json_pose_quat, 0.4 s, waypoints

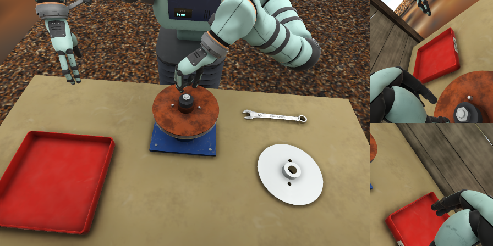R 492 -290 253, 0 0 -100, 96 26 0, 81, tips 13 -10 103, 18 89 104, 3 90 105. L 520 5 237, 0 0 -100, -50 86 0, 14, tips 13 -21 105, 13 -58 106, 5 -37 62. Base. Camera 905 14 638, -56 -2 -83, -7 100 3
{"right": {"position": [0.492, -0.290, 0.253], "rotation": [0.001, -0.606, -0.795, 0.000], "gripper": 0.081, "thumb": [0.013, -0.010, 0.103], "index": [0.018, 0.089, 0.104], "middle": [0.003, 0.090, 0.105]}, "left": {"position": [0.520, 0.005, 0.237], "rotation": [0.002, -0.262, 0.965, 0.001], "gripper": 0.014, "thumb": [0.013, -0.021, 0.105], "index": [0.013, -0.058, 0.106], "middle": [0.005, -0.037, 0.062]}, "base": [0.000, 0.000, 0.000]}

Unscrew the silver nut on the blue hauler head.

{"right": {"position": [0.493, -0.290, 0.251]}, "left": {"position": [0.511, 0.001, 0.197], "rotation": [0.000, -0.481, 0.877, -0.002], "gripper": 0.015, "thumb": [0.013, -0.020, 0.105], "index": [0.012, -0.058, 0.106]}}
